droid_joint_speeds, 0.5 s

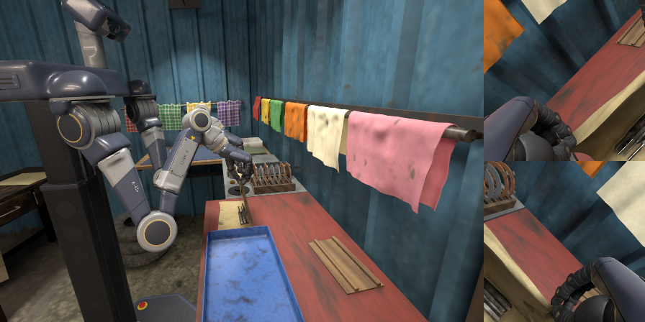R joints 20 32 -42 122 13 -107 21, 443 -104 1011, 4 0 -100, 98 20 4, 0, tips 20 47 122, 25 57 126, 8 54 124, -10 43 56, -22 42 51. L joints -46 30 37 123 -14 -106 -14, 442 108 1011, 4 -1 -100, -98 21 -4, 0, tips 18 -54 119, 23 -58 125, 5 -46 120, -11 -43 56, -22 -42 51. Torso joints 611. Base. Camera 384 -801 1290, 9 95 -29, 99 -11 -5

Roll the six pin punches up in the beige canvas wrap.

[-0.01, 0.01, 0.00, 0.03, 0.00, -0.03, 0.01, 1.00, 0.000, 0.000, 0.000, 0.000, 0.000, 0.000, 0.000, 0.000, 0.000, 0.000, 0.000, 0.000, 0.000, 0.000, 0.000, 0.00, 0.01, -0.01, 0.03, -0.01, -0.03, 0.00, 1.00, 0.000, 0.000, 0.000, 0.000, 0.000, 0.000, 0.000, 0.000, 0.000, 0.000, 0.000, 0.000, 0.000, 0.000, 0.000, 0.000, 0.000, 0.000, 0.000]
